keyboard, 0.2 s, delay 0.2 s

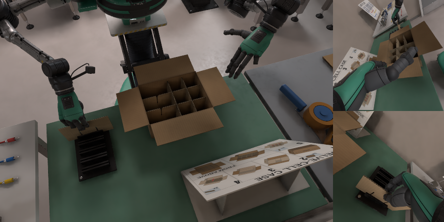R -313 712 383, 1 100 -5, 31 -5 -95, 0, tips 15 41 125, 23 54 125, 7 54 126, -10 40 63, -21 40 57. L 269 594 570, -1 100 1, 74 0 68, 66, tips 115 -41 51, 23 -120 117, 4 -123 122, -14 -121 116, -17 -40 55. Base. Camera 812, -1 85 52, 100 1 0

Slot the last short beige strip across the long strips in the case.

R> d1 r41 ring 0 0 -1
